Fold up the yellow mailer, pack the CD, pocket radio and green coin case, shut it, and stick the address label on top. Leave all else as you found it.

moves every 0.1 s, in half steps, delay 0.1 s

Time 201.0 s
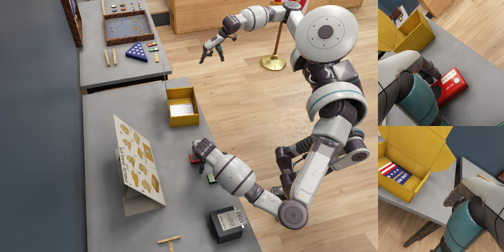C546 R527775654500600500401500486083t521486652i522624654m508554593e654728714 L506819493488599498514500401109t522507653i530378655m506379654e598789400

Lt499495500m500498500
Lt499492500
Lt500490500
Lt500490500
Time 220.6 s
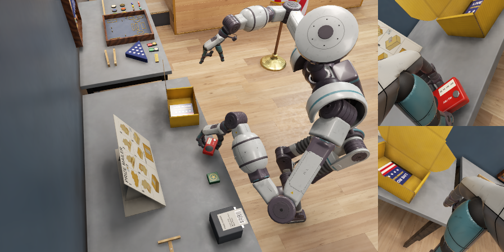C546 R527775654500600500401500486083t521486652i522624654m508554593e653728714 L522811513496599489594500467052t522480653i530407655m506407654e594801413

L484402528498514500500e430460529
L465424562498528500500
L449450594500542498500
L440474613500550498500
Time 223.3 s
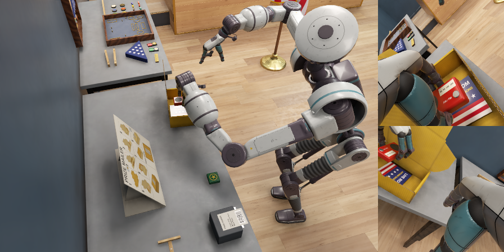C546 R527775654500600500401500486083t521486652i522624654m508554593e654728714 L484793584488599498513500401052t522480653i530407655m506407654e548782473

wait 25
L500504500
L500528502
L500558502
L500576502
L500576500
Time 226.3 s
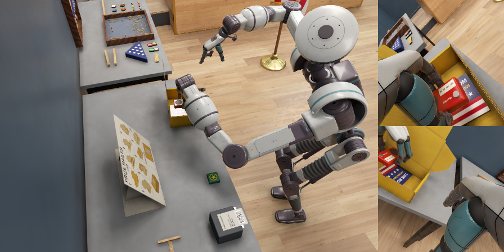C546 R527775654500600500401500486083t521486652i522624654m508554593e654728714 L484800584488599498513500401052t522480653i530407655m506407654e549785473

L500568500
L500560500
L500546500
L500536500e509512493
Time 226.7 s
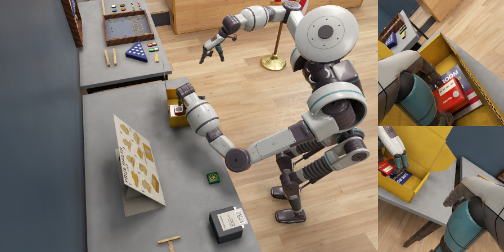C546 R527775654500600500401500486083t521486652i522624654m508554593e654728714 L484814584488599498513500401052t522480653i530407655m506407654e553792472

L500520500
hold
hold
hold
hold
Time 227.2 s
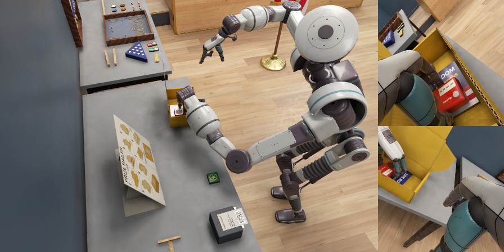C546 R527775654500600500401500486083t521486652i522624654m508554593e654728714 L484817584488599498513500401053t522480653i530407655m506407655e554793471

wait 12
Lt501485498i499509499m501505499
Lt500497500i500502500m500501500
Lt500501500i500499500m500499500
hold
Lt500500499i500499500m500499500
Lt500501500i500499500m500499500
Lt500503500i500496500m500496500
Lt500507500i500492500m500493500
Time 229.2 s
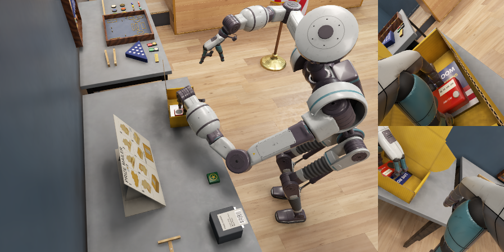C546 R527775654500600500401500486083t521486652i522624654m508554593e654728714 L484817584488599498513500401058t521483653i530405655m506404655e554793471

Lt500508500i500490500m500490500
Lt500509500i500490500m500490500
Lt500510500i500490500m500489500
Lt500510500i500490500m500489500
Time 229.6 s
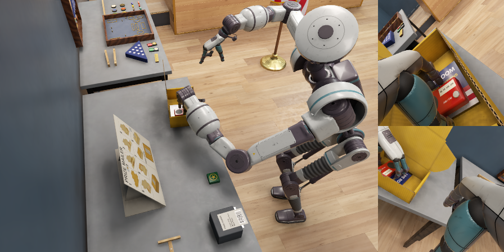C546 R527775654500600500401500486083t521486652i522624654m508554593e654728714 L484817584488599498513500401079t521492653i530392655m506393655e554793471

Lt500511500i500489500m500489500
Lt500511500i500489500m500490500
Lt500509500i500490500m500490500
Lt500506499i500494499
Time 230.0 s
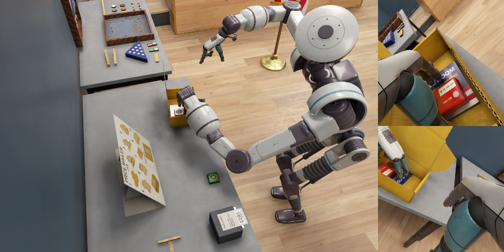C546 R527775654500600500401500486083t521486652i522624654m508554593e654728714 L484817584488599498513500401109t521507653i530377655m506379655e554793471

Lm500496499
hold
Lm500499500
hold
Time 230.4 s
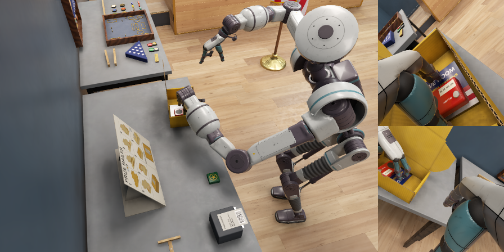C546 R527775654500600500401500486083t521486652i522624654m508554593e654728714 L484817584488599498513500401114t521510653i530378656m506373654e554793471

L500492500t500501500
L500468500
L500440500
L500416500
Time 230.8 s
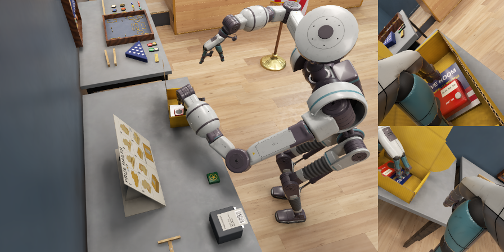C546 R527775654500600500401500486083t521486652i522624654m508554593e654728714 L484814584488599498513500401116t521512652i530378656m506373655e554792471

L502404500
L502396500
L507410481500492500500
L521450432502472498500
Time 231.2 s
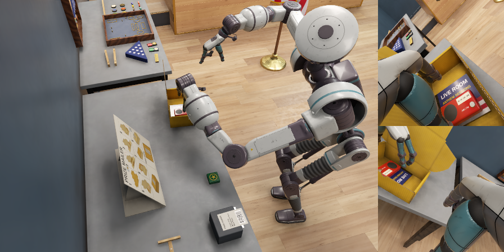C546 R527775654500600500401500486083t521486652i522624654m508554593e654728714 L484794584487599498513500401116t521511653i530378656m506373655e549784472

L538490386503454496500
L547508363504444497500e556538372
L547504363504444497500
L548506365504444497500
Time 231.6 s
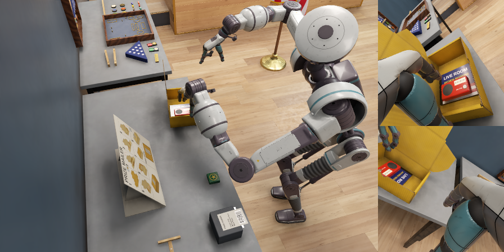C546 R527775654500600500401500486083t521486652i522624654m508554593e654728714 L491791562489599497543502410116t521511653i530378656m506373655e554787456

L546506367503444496500
L546508367503444496500
L546508365503444496500
L546508365503444496500
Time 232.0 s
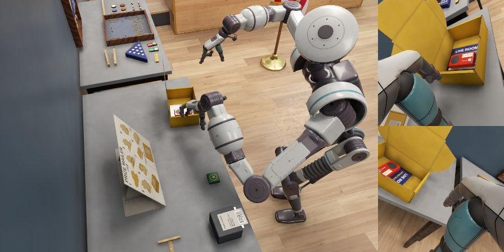C546 R527775654500600499401500486083t521486652i522624654m508554593e654728714 L501792536492600497574504432116t521511653i530378656m506373655e568792433

L546506365503444496500
L546506365503444496500e581492410
L546508365503444494500e582486412
L544508365503444494500
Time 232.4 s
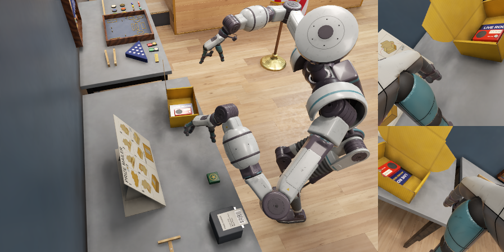C546 R527775654500600499401500486083t521486652i522624654m508554593e654728714 L510793509495600498594504465116t521511653i530378656m506373655e585794414

L546508365503444496500
L546506365501444496500
L544518371501446496500
L537542388501454496500
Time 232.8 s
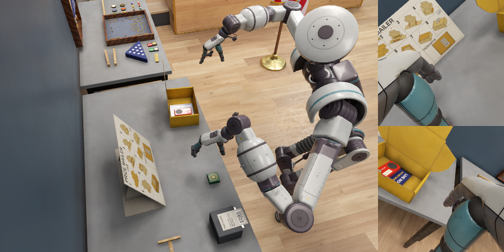C546 R527775654500600500401500486083t521486652i522624654m508554593e654728714 L519794482498600500600502503116t521511653i530378656m506373655e603790398

L527556417501466496500
L514540455498482498500e544488476
L504516484
hold
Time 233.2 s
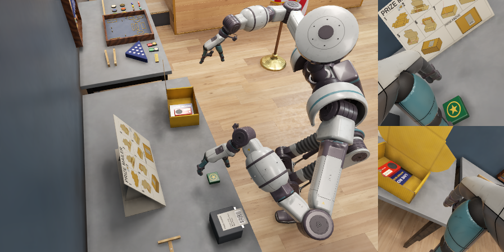C546 R528775654500600500401500486083t521486652i522624654m508554593e654728714 L524802468499600500597501523116t521511653i530378656m506373655e618786389

hold
hold
hold
hold
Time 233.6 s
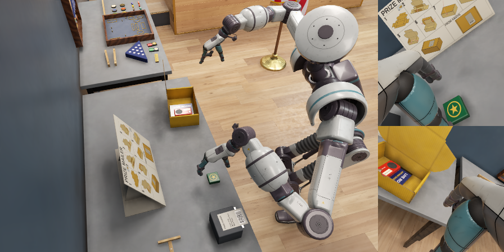C546 R527775654500600500401500486083t521486652i522624654m508554593e654728714 L524802468500600500597501523116t521511653i530378656m506373655e618786389

hold
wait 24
L500532502t500497501
L500560502t500494501i500498499m500504500
L500574502t500491501i500501499m500507500
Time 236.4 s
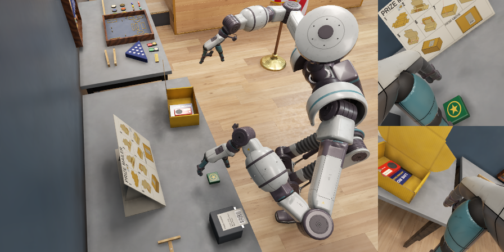C546 R527775654500600500401500486083t521486652i522624654m508554593e654728714 L524804468499600499597501523115t521511653i530378656m506373655e618786389

L498562500t500490500i500504499m500510500
L500556500t500490500i500502498m500510500
L500548502t500492500m500511500
L500532500t500498500i500503499m500505500
